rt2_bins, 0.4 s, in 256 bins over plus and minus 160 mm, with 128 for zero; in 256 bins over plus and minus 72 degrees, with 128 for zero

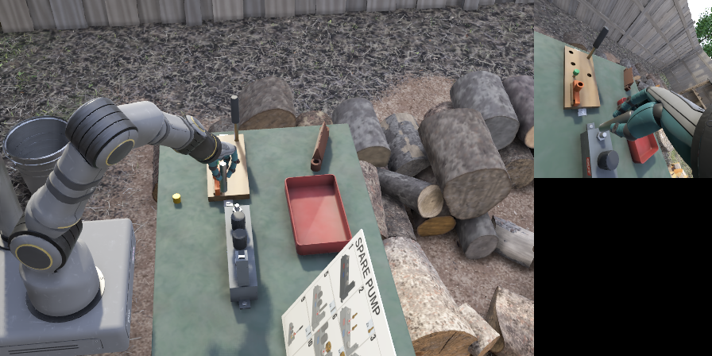R 377 301 165, -1 0 -100, 74 67 0, 8, tips 13 27 104, 20 48 105, 5 48 106. Base. Camera 384 -817 1194, 6 73 -68, 100 -9 -1

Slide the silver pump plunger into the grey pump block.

0 129 127 128 128 128 128 255 128 128 128 128 128 128 128 128 128 146 55 128
